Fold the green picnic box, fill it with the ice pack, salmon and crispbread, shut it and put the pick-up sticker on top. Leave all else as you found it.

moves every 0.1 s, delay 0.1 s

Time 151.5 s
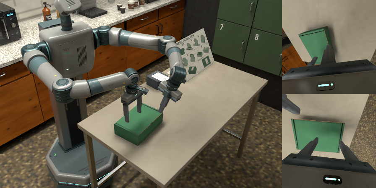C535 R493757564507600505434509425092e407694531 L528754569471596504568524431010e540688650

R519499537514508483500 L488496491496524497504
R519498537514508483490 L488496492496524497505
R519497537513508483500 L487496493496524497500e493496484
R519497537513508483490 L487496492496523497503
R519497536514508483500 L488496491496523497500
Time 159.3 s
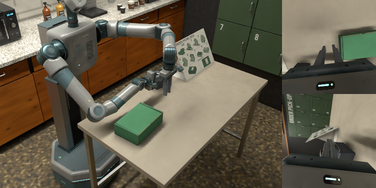C535 R545759678570518569487598488000e436760574 L541748606500600500442500419028e538683691

R498479500e505492497
Re503495498
hold
hold
hold
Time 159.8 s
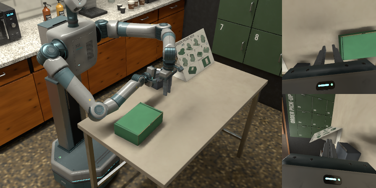C535 R545752678570518569487598488000e438758574 L541748606500600500442500419028e538683691

R492499477500499500500
R485499454500498500500
R480498435500497500500
R478499432500497500500e480451429
R479499434499496500500e482439431
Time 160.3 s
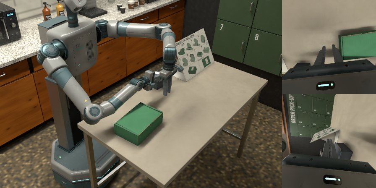C535 R541752663569518570487598487000e434752561 L541749606500600500442500419028e538683691

R479499438499496501500e486423435
R482498443
R485498448e502399457
R486499453499499501500e506403471
R484498451499498501500e504409480
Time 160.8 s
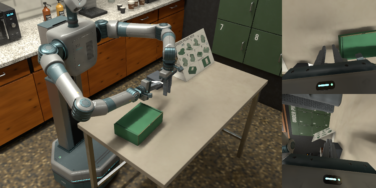C535 R533753637566519573488598486000e427723535 L541748606500600500442500419028e538683691

R481498445499497501500e498420485
R479499438499496501500e493430488
R478500434499496501500e487446489
R478500433499496501500e478466486
R478500434499497501500e472484484
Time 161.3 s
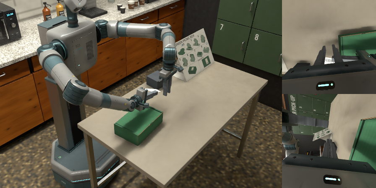C535 R524752609563520575487598485000e421688525 L541749606500600500442500419028e538683691

R479500434499497501500e468495483
R479501434498497501500e468503484 L498500501
R480500434499497501500e468508485 L485500493
R479500435499497501500e469513486 L466501482
R481505442499497501500 L448502472
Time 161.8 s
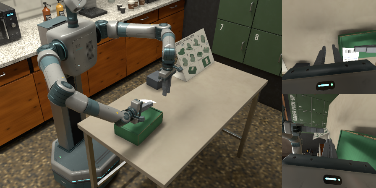C535 R516752583560521577487598483000e409687519 L539749604500600500442500419028e538683690

R484512451 L439503468
R490522468499498501500e498522500 L437503467
R495532485498499501500 L438504467500501500500
R498533497 L439505468
R499527502 L440507469
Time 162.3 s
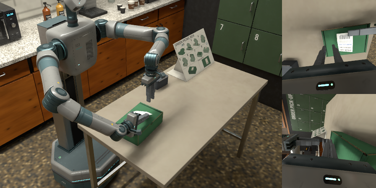C535 R511762566557524579486597481000e403697517 L511751589500600500441501419028e531684671

R500516502 L450517475
L465532483e486520474
L482543492e492525486
L493544498e496526494
L498536501e498521497
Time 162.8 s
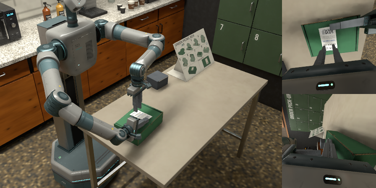C535 R511767566557524579486597480000e403700518 L497764581500600501441501419028e525692661

R500498501500500500510e504499502 L500527501e499517499
R499498501500500500508 L499517501
R499496501
R500496501500500500505
R500495500
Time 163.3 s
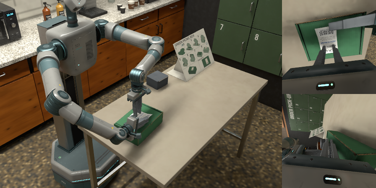C535 R511765567557524579486597481011e404699518 L497769581500600500441500419028e525694661

R494495491
R486495480500500500514
R478492469499500501500
R473487463497500502522e473490491
R474479465495500503500
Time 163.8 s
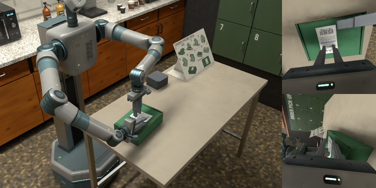C535 R505762558557525579486597480047e397697515 L496769581500600500441500419028e525695660

R474479466493500505523e470479492 L501508503
R480470472493500505500e476476494 L502497502e500503500
R481471474493500505500e477479495 L505481501e500489500
R485477481495500504500e483485497 L518475491
Re492493498 L534476478
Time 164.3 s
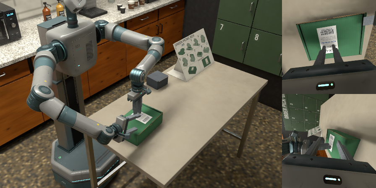C535 R496752545555536575479593471070e385687512 L498765580500600500441500419028e525692661

L535497476
L525514483
R500500501 L512525493
L504523498
L501515501
